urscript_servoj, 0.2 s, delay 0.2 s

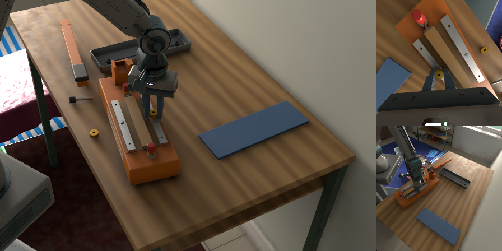R joints 8 26 -25 115 15 42 120, 451 -224 88, 0 -1 -100, -33 95 -1, 21. Torso joints 449. Base. Camera -326 -757 909, 64 36 -68, 52 -86 4
servoj([0.1369, 0.4465, -0.4342, 2.0158, 0.2539, 0.7246, 2.0869])
rq_move(206)
set_torso([0.449])
set_base([0.000, 0.000, 0.0000])

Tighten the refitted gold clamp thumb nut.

servoj([0.0924, 0.4567, -0.4886, 2.0197, 0.3015, 0.7203, 2.2745])
rq_move(254)
set_base([0.000, 0.000, -0.0003])
